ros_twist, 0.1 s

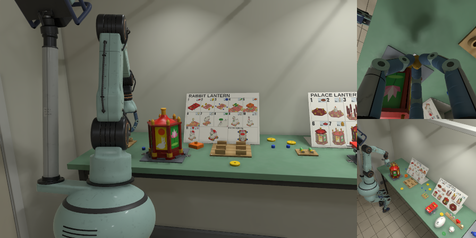R 325 104 939, -1 1 -100, 99 11 -1, 10, tips 0 -12 145, 11 7 146, -12 7 146. Base. Camera -889 -477 1274, 94 25 -21, 25 -97 -4

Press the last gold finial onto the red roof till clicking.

twist: {linear: {x: 0.047, y: -0.115, z: 0.105}, angular: {x: 0.00, y: -0.03, z: 0.65}}
gripper: {position: 0.020}
thumb: {thumb_x: 0.000, thumb_y: 0.000, thumb_z: 0.000}
index: {index_x: 0.000, index_y: 0.000, index_z: 0.000}
middle: {middle_x: 0.000, middle_y: 0.000, middle_z: 0.000}
cmd_vel: {linear: {x: 0.000, y: 0.000}, angular: {z: 0.00}}
